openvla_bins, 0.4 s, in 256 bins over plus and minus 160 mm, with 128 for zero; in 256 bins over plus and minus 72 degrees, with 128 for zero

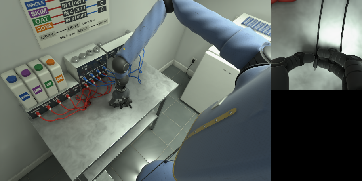R -105 102 1064, -11 63 77, 94 -19 29, 6, tips 0 -17 159, 15 10 160, -15 13 160. Base. Camera 898, 10 -63 -77

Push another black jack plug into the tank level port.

128 128 128 128 128 128 7 128 128 128 128 124 128 128 128 128 128 128 128
